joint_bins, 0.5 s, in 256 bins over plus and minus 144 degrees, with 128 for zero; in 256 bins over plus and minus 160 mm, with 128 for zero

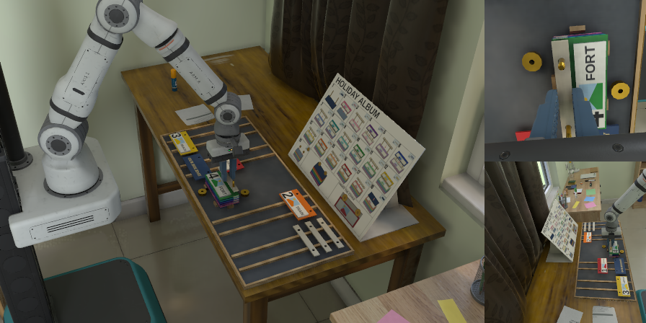R joints 23 23 121 0 36 -113, 466 -173 70, 0 0 -100, -100 1 0, 15. Torso joints 396. Camera -32 -1389 1112, 32 73 -60, 92 -40 1

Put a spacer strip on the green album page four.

128 129 128 128 127 128 69 128
